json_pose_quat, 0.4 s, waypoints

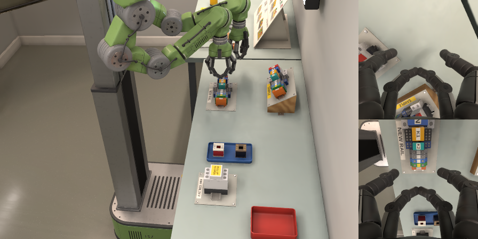R 355 1 160, 0 0 -100, 100 2 0, 63, tips 18 -39 147, 18 40 147, -18 4 146, -18 -4 146. L 417 249 106, -1 -1 -100, 64 77 -1, 70, tips 19 43 146, 18 -43 146, -18 -5 146, -18 4 145. Base. Camera 487 -1551 1142, -16 77 -62, 99 15 -7
{"right": {"position": [0.355, 0.001, 0.160], "rotation": [0.001, 0.701, 0.713, 0.001], "gripper": 0.063, "thumb": [0.018, -0.039, 0.147], "index": [0.018, 0.040, 0.147], "middle": [-0.018, 0.004, 0.146], "ring": [-0.018, -0.004, 0.146]}, "left": {"position": [0.417, 0.249, 0.106], "rotation": [0.002, -0.341, -0.940, 0.006], "gripper": 0.070, "thumb": [0.019, 0.043, 0.146], "index": [0.018, -0.043, 0.146], "middle": [-0.018, -0.005, 0.146], "ring": [-0.018, 0.004, 0.145]}, "base": [0.000, 0.000, 0.000]}

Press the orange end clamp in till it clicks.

{"right": {"position": [0.356, 0.001, 0.160], "rotation": [0.000, 0.701, 0.713, 0.001], "thumb": [0.018, -0.040, 0.147], "middle": [-0.018, -0.037, 0.114], "ring": [-0.018, 0.036, 0.114]}, "left": {"position": [0.469, 0.258, 0.105], "rotation": [0.001, -0.318, -0.948, 0.001], "index": [0.018, -0.044, 0.147], "middle": [-0.018, 0.035, 0.115], "ring": [-0.018, -0.035, 0.115]}}
